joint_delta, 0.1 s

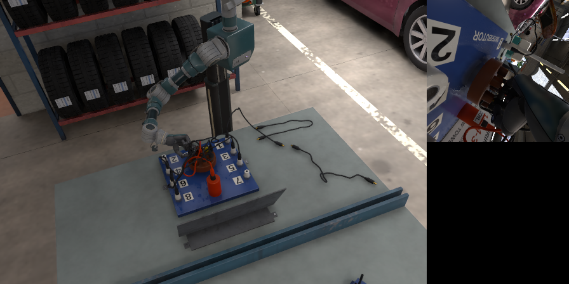R joints 141 132 -123 85 128 -75 -165, 358 -559 89, 96 -8 -28, 5 99 -11, 3, tips 16 34 106, 18 59 109, 6 45 62, -10 43 56, -22 42 51. Torso joints 707. Base. Camera 1401 -1192 1283, -59 43 -68, 66 75 -9

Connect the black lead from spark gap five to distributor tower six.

R512498486471497493477497t502512493i504480487m500500500r499500499l500500500
